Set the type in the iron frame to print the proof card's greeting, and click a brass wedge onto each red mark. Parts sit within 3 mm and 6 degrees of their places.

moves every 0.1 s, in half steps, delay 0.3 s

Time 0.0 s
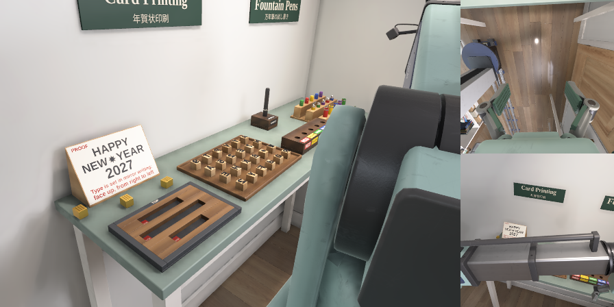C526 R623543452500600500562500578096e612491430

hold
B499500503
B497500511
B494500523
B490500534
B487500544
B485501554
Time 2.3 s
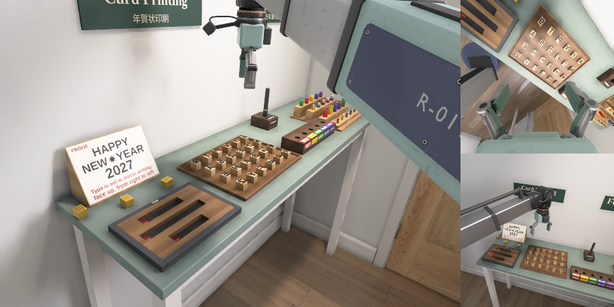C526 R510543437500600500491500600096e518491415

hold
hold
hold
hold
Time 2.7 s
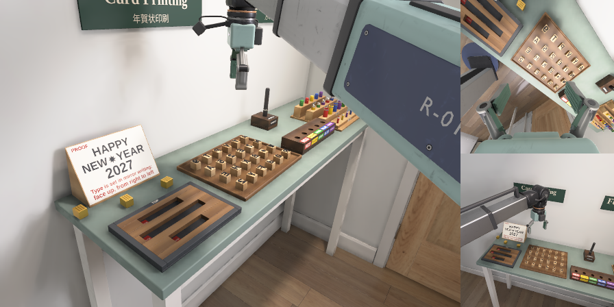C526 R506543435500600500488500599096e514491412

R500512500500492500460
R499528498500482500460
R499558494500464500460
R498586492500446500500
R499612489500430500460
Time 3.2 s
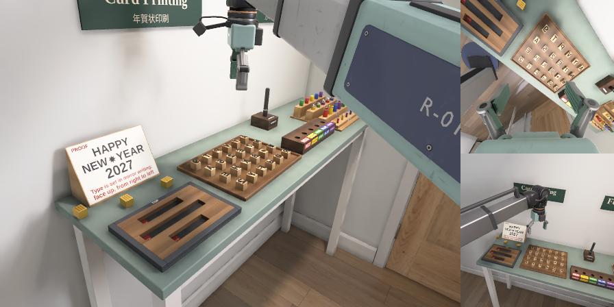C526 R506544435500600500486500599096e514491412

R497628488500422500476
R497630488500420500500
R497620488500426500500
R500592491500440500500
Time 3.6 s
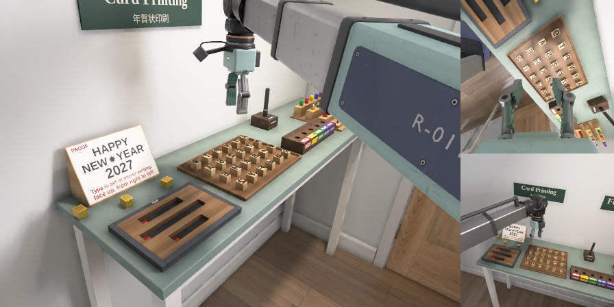C526 R506558434500600500457500590056e514502411

R501564493500458500500
R500536496501476502500
hold
hold
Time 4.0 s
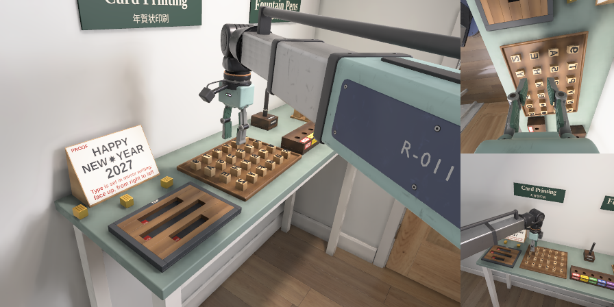C526 R506577432500600500425500567036e513519409

hold
hold
R501506502
R504516503
R505534506499498498500
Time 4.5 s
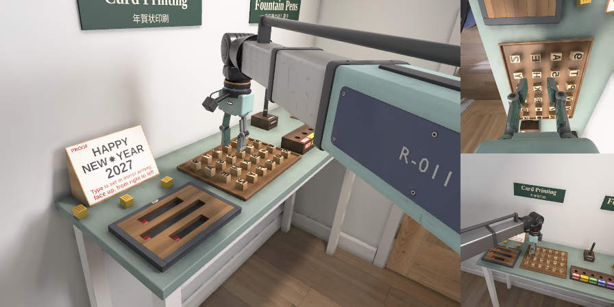C526 R506580432499600500421500561036e514523408

R509550509
R510562511
R510566511
R505560506
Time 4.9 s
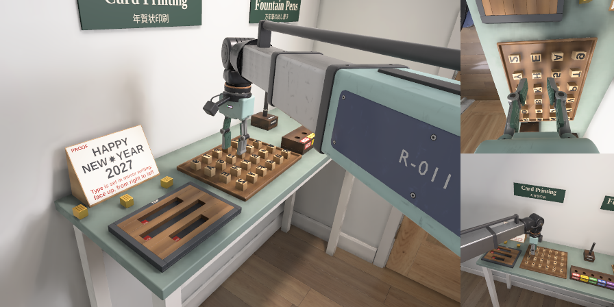C526 R506582432500600500421500561036e514525408

R502550504
R501538502
R500528500
R500518500
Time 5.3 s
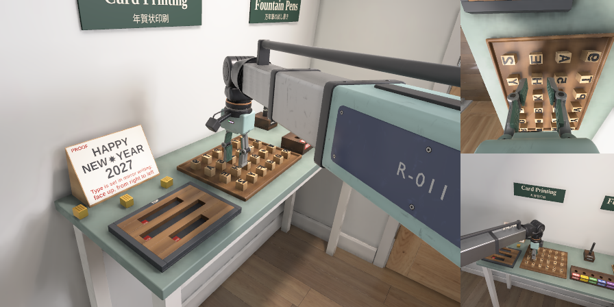C526 R508594434500600499420500560036e515534410

hold
hold
R500500500500500500464
hold
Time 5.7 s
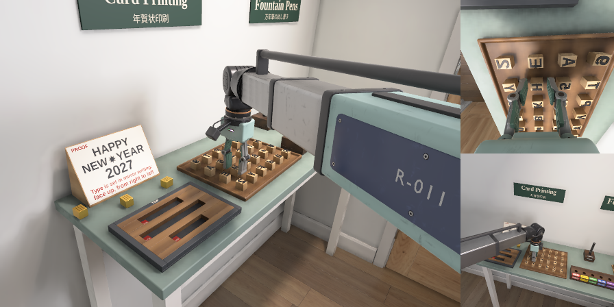C526 R508598434500600499420500560036e515538410

hold
hold
hold
hold
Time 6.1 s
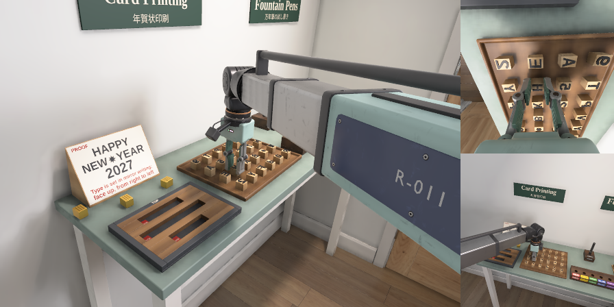C526 R508598434500600500420500560023e515539410

R500488500
R498474496
R486456485
R471446467
R447454441
R428470419501502502500
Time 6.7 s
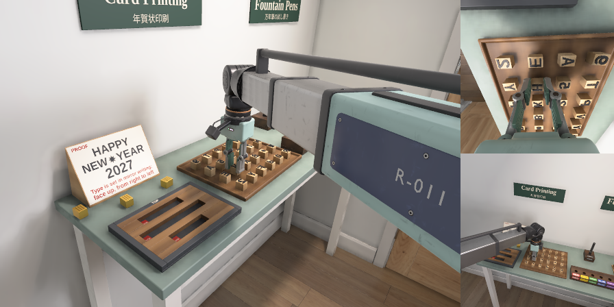C526 R508597434500600500420500560023e515537410

R414488404
R409496398
R408498396500502500500
R409500398
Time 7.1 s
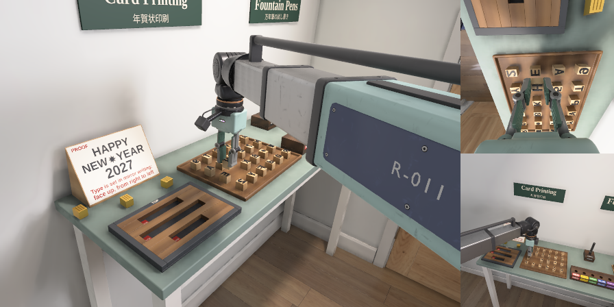C526 R500589426500600500420500560023e509531403

R414502404
R423506415500502500500
R442512435
R462516458
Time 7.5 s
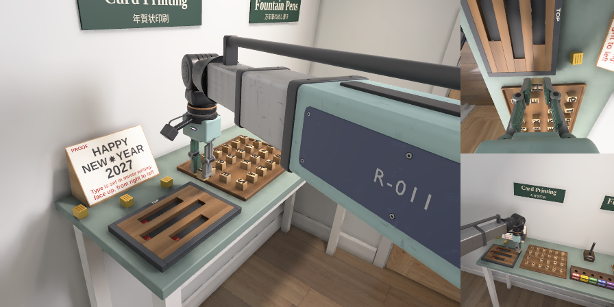C526 R487589411500600500421500561023e496530387

R481514478
hold
hold
hold
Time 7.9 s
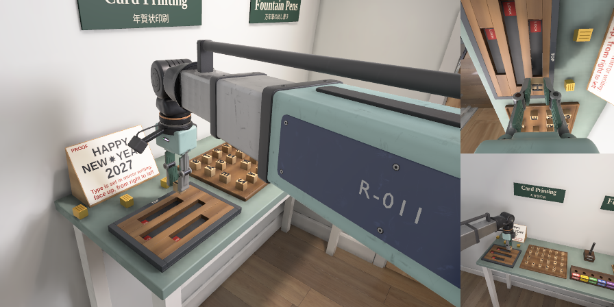C526 R475590398500600501422500562023e488532376

hold
R500508500
R500518500498500501500
R500524500
R500526500
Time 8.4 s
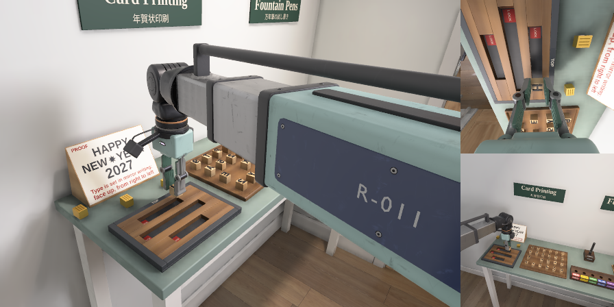C526 R473591396500600500422500562023e487533375

R500524500
R503524501
R504520503
R504514505
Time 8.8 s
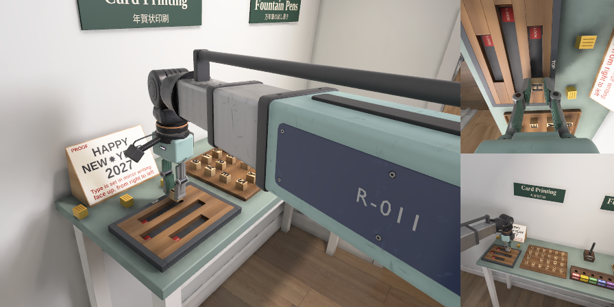C526 R474594396500600500422500562023e487535376

R503508505
hold
hold
R501500502502500499510
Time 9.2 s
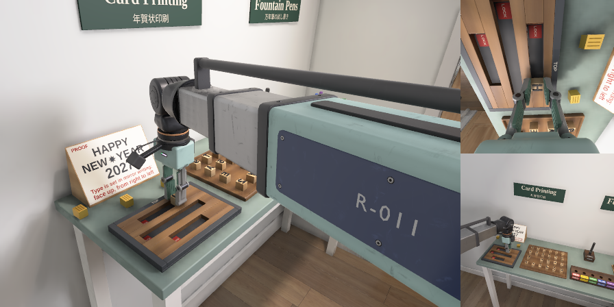C526 R474598397500600500422500562023e487538376

R501500502502500499507
hold
hold
hold
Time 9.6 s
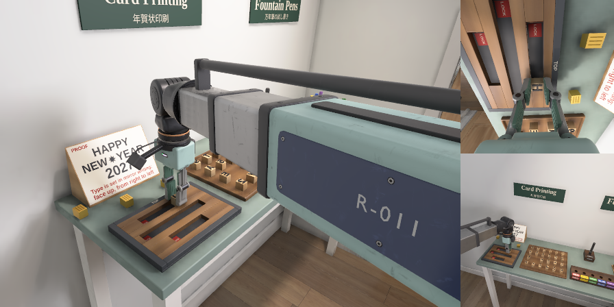C526 R474598397500600500422500562023e487539376

R499490498
R501478502
R510462520
R521456543500500500506
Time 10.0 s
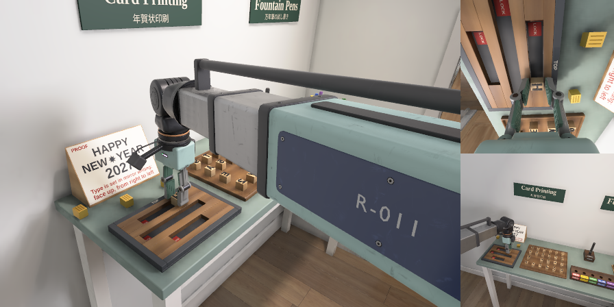C526 R474598397500600500422500562030e487539376

R535464577
R544480601
R552492617500498500500
R554498621
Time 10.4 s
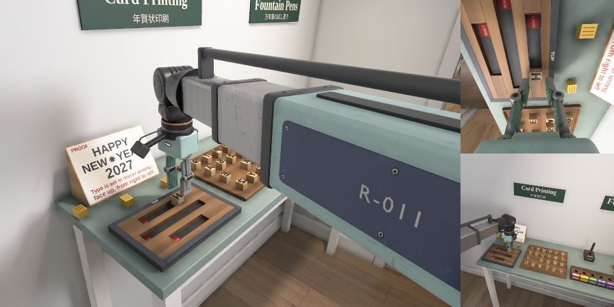C526 R476593401500600500422500562030e488534378

R553502614500498500500
R547506602500498500500
R536514574
R521518548
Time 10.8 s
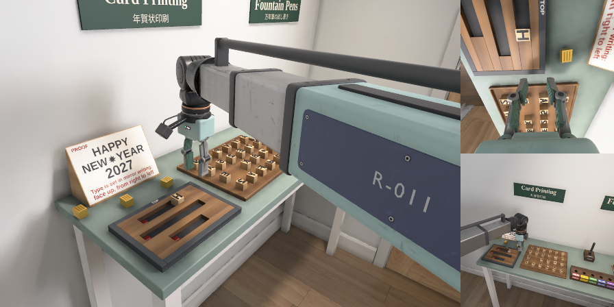C526 R484591420500600500421500561036e494532395

R511514523
hold
hold
hold
